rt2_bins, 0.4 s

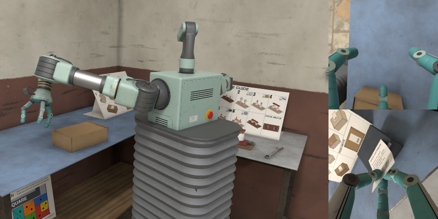R 631 -558 117, 72 22 -65, -63 -19 -76, 0, tips 0 -10 146, 6 3 146, -6 3 146. L 504 435 161, -25 38 -89, 71 70 10, 99, tips 0 58 147, 50 -29 147, -50 -29 147. Base. Camera -792 976 590, 67 -70 -25, -71 -70 6

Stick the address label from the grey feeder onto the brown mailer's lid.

0 119 125 167 128 128 128 255 128 131 127 125 126 125 132 126 126 128 128 128 128 128 128 76 128 128 128 128 128 128 128 128 128 128 128 128
